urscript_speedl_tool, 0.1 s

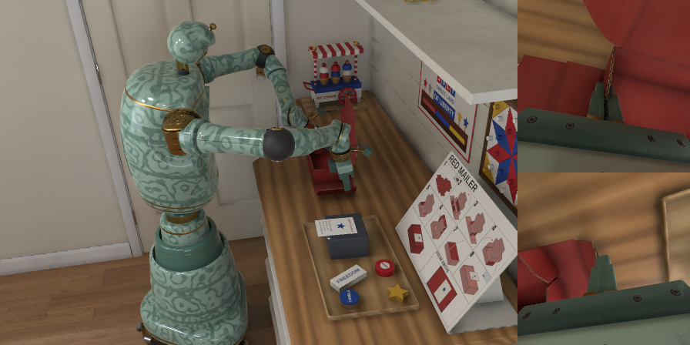R 215 1010 1492, 15 99 5, 5 4 -100, 0. L 196 1050 1822, 68 74 5, 6 1 -100, 3. Base. Camera 1072, -4 53 85, 100 8 0

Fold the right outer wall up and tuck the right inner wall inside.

speedl(in_tool([0.001, 0.029, -0.022, 0.09, -0.02, 0.03]), a=5) # right
rq_move(255) # right
speedl(in_tool([0.000, 0.000, 0.000, 0.00, 0.00, 0.00]), a=5) # left
rq_move(255) # left
set_base([0.000, 0.000, 0.00])
